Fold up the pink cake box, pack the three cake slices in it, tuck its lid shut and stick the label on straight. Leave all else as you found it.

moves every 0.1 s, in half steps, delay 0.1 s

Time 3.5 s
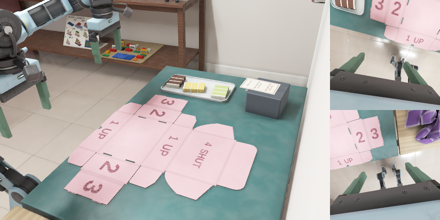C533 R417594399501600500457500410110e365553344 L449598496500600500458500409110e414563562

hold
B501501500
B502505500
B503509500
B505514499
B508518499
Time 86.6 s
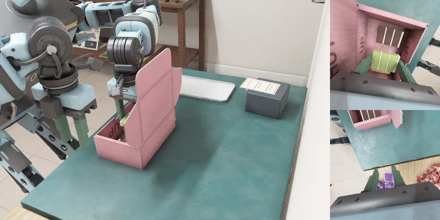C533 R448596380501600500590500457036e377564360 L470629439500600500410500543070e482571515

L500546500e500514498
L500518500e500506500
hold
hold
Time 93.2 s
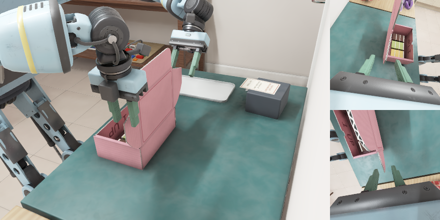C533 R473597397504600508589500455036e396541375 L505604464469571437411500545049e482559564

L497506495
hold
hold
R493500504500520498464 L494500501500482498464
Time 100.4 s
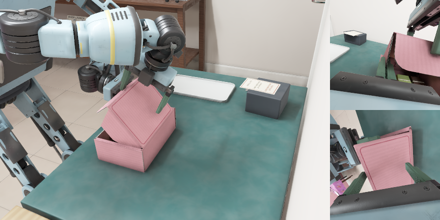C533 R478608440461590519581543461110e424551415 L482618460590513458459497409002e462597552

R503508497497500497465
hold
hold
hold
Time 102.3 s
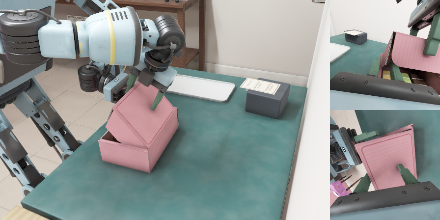C533 R478608440462591519582542461073e424551414 L482618460590515459459497409026e462597552

L442492515505488511500e479520480
R501506496497500497500 L421488530511484520500e465534481
R497510497494500493500 L438490553517478521500e451544499
R496514499493502487500 L473494574526474515500e451542519
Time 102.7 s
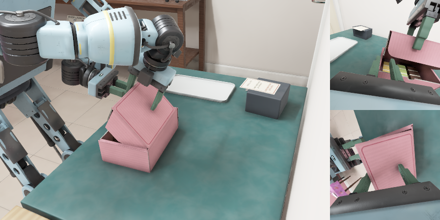C533 R477609440464592517583540461073e423551413 L469616465591527469469498405026e457602549

R492518500491502479500 L518498580538490496500e472522557
R490524500488502474500 L551502575548512475500e494502595
R488528501485502470500 L568502565553532464500e510480621
R488530501487502468500 L569504554555544461500e532448624
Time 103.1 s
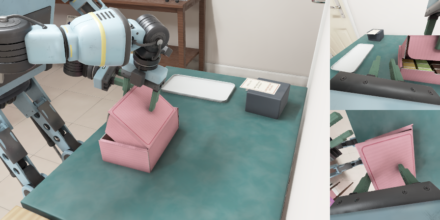C533 R476612441480597511588523458073e419551403 L474615482594526479471530409026e451607561

R488530501487502468500 L579506542553544462500e547420610
R490530500487500470500 L595506530548540467500
R492532500487500470500 L609510519543536472500
R494530499488502472500 L617512511540534475500
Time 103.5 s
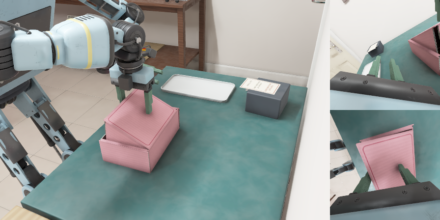C533 R474617442504600501590497457073e413551394 L493616490589513456460570441026e459592585

R496520499494502483500 L623512508538534475500e531432530
R498510498499500494500 L625512507538532475500e528440516
L626512507538532475500e523452503
L622510506538532475500e523466491
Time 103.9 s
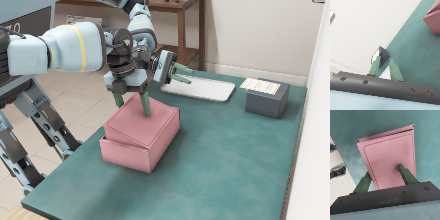C533 R473620442515599496589485458073e411552391 L520619491578512438466590474026e466578593

L608510505534530478500e521478483
L593510502529526481500e525480472
L586506501527522482500e530476461
L576504502523520485500
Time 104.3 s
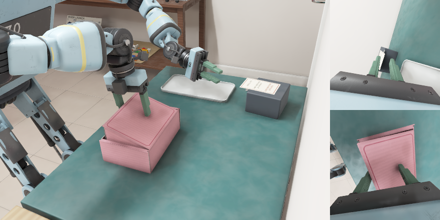C533 R473620442515599496589485458073e411552391 L543621493565516426480598504026e471571589

L560504503520516489500
L533504503
L510500500503502497500
hold
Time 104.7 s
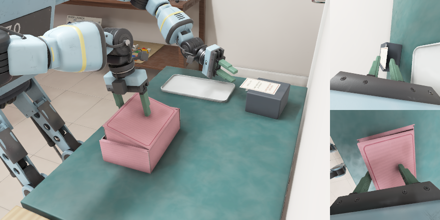C533 R473620442515599496589485458073e411552391 L553622493560521422487598517026e476567581

hold
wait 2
L500502498
L500504498
hold
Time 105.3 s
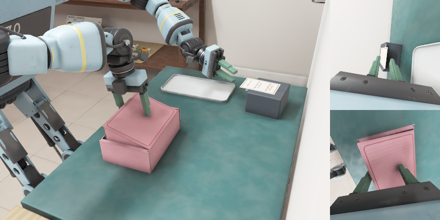C533 R473620442515599496589485458073e411552391 L553622493560521423488598517026e476568581

hold
R498502498500502502536
R496498501503500514500
R495496505507498523500
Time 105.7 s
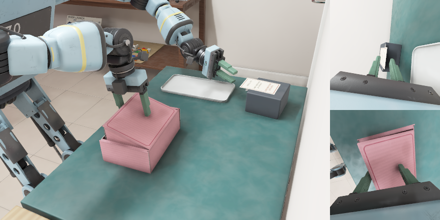C533 R473620442514599496589485458075e411552391 L553623493560521423488598517026e476568581

R494500510509498523500
R492510508506500517500
R493518506501500506500
R495520503498500498500e500502502 L500500500
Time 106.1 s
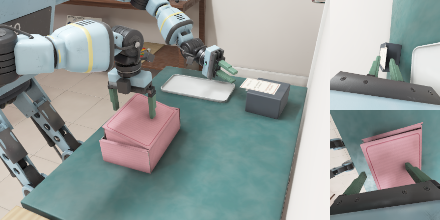C533 R472620443499600501591501458110e413553395 L553623493560521423488598517026e476568581

R500502498499500496500
R508480492499500496500
R529470475496500493500
R545474463495500489500
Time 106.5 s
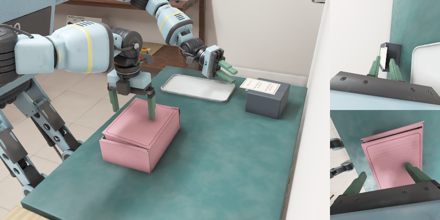C533 R472620443501600500591499458109e413552394 L553623493560521423488598517026e476568581

R538500467496500491500
R522524481497500495500
R510538492
R503538497
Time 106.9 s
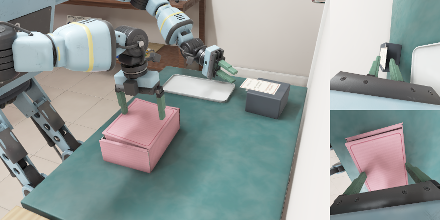C533 R479620437507600497591492458110e414551395 L553623493560521423488598517026e476568581

R500530500500500498500
R500520500
R500522500e500504502
hold
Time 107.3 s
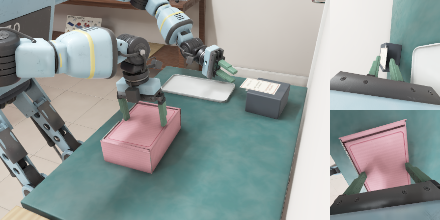C533 R480624436507600497591492458109e414554396 L553622493560521423488598517026e476568581

hold
hold
R502486498497500497500
R507452492498500498500
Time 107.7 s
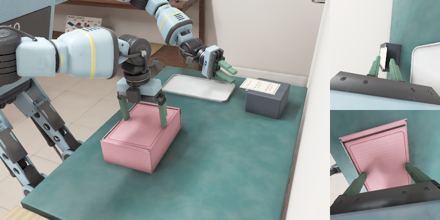C533 R480624436506600498591494458109e414554396 L553623493560521423488598517026e476568581

R517420484503500503500
R520418479506500509500
R515450484504500507500
R505484495
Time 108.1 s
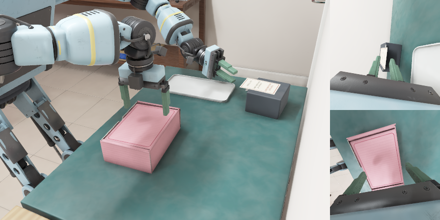C533 R482611433502600500591498458109e415547396 L553622493560521422488598517026e476568581

hold
R500500500500500500500
R500500500
L502502500
L509504494
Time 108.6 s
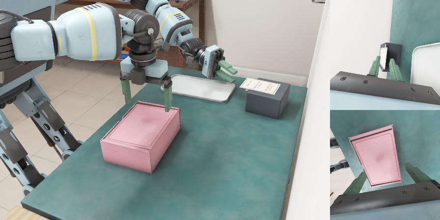C533 R483608433500600500591500458109e415547396 L553623493560521423488598517026e476568581

L520506487498500502500
L532508479
L540508475500500500500
L536502476
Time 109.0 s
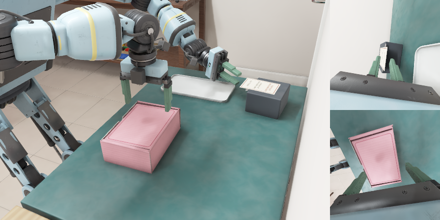C533 R483608433500600500591500458109e415547396 L556624491559521422487598516026e477568575

L525500484
L515498493
hold
hold
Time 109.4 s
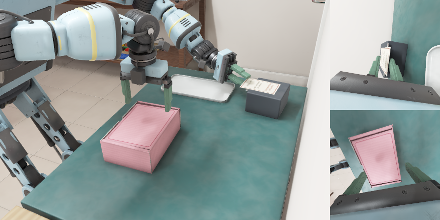C533 R483608433500600500591500458109e415547396 L563625486559521422487598516026e479568566

hold
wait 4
L500500502500500500474
hold
hold
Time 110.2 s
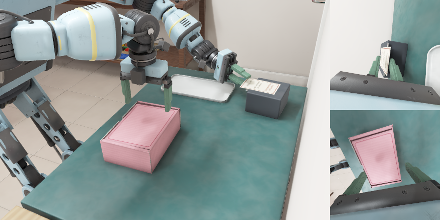C533 R483608433500600500591500458109e415547396 L563625487559521422487598516022e479568566

hold
hold
hold
hold
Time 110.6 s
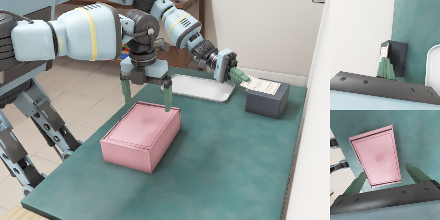C533 R483608433500600500591500458109e415547396 L563625487559521422487598516000e479568566

hold
R502498498500500500460 L491494504
R503496495500500500460 L482484510
R505492495500500500460 L469468519
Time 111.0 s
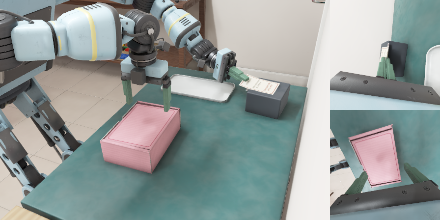C533 R483608432500600500591500458095e415547396 L562624487560521422487598516000e479568568

R505492495500498500460 L458456522
R505492497500498500460 L449460509
R505494497500500500460 L443470492
R505496495500500500460 L441474484
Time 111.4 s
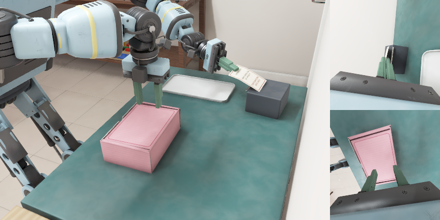C533 R484606431500600500591500459038e416546397 L552615490560521423487598516000e476566582

R505494493500500500469 L439478475500500500500e498480521
R503492495e502488502 L433488464500498500500e511468502
R503494495 L431494458e512476489
R505494495500498500500 L421498450500496500500e512486479
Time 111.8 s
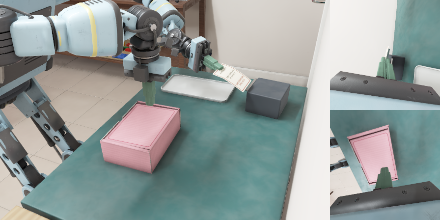C533 R485605430500600500591500459000e416545397 L538611484560521423487598516000e475563587

R505494495 L406502437500494500500e515494466
R505492495 L399502430500494500500e516506453
R505494495 L398502428502494500500e514516444
R503496497 L398500426502494500500e512522432
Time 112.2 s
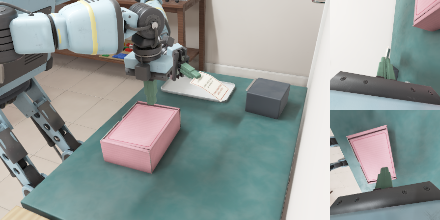C533 R486604429500600500592500460000e416543397 L517610470563521425486598515000e478562581

L396502427500494500500e508530425
L396502427500494498500e503536413
L396502427500492498500e495540405
L398498428500492500500e488542400
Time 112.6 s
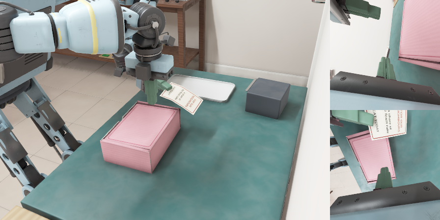C533 R487604429500600500592500460000e416543398 L494611454567521429486598515000e479568564

L398500428500494500500e478544398
L410500438500496500500e474540410
L434498453498496498500e474528430
R500500500 L461502474
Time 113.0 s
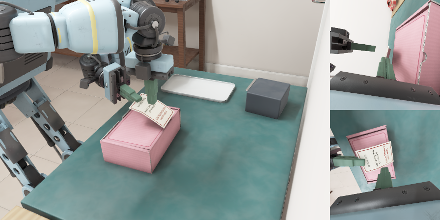C533 R487603429500600500592500460000e416543398 L474610440570521432485598515000e475577543

L485498489
hold
hold
hold
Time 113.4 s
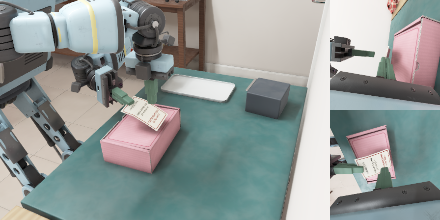C533 R487603429500600500592500460000e416543398 L470610438571520432485598514000e473579537

hold
hold
L502500500
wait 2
R501510504 L497518503502498500500
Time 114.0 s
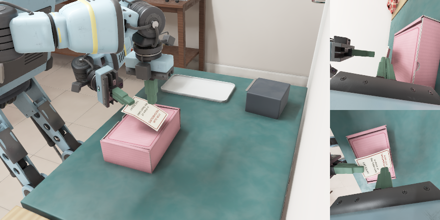C533 R487603429500600500592500460000e416543398 L471610438571520432485598514000e473579537

R502522508 L493536506
R504544509 L491546506
R504562507 L489546506500498500500e487522497
R501572504 L487536507
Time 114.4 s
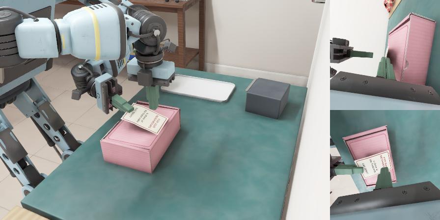C533 R487610430500600500592500460000e417546399 L469618439571521433485598515000e471583537

R500568500 L489522505
R500552500 L494512501
R500534500 L498504500
R500520500
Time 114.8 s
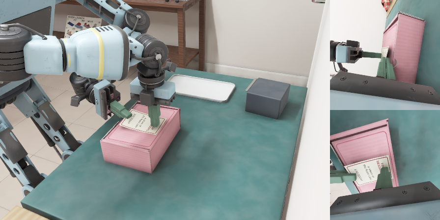C533 R487623430500600500592500460000e417554401 L467623440572521434485598514000e469586537

R500518500
hold
hold
L500494500502500500515
